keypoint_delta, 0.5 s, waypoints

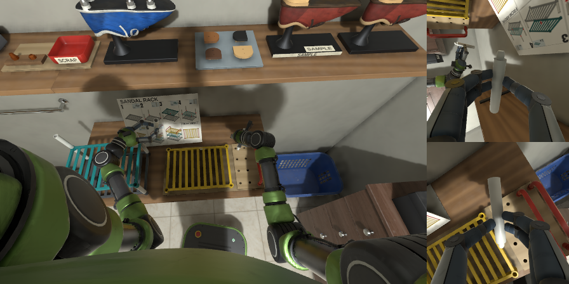R 140 812 465, 8 92 39, 93 8 -36, 10, tips 0 -12 142, 12 15 146, -12 16 146. L -267 695 463, 85 17 50, -46 -22 86, 13, tips 0 15 144, 12 -15 145, -12 -15 145. Base. Camera 984, 0 87 49, 100 0 0

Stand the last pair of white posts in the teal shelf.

R478464444499451568482452581t500534477i500466481m500464479 L479508487496488502488480525t500463477i500535479m500535479 B500500500
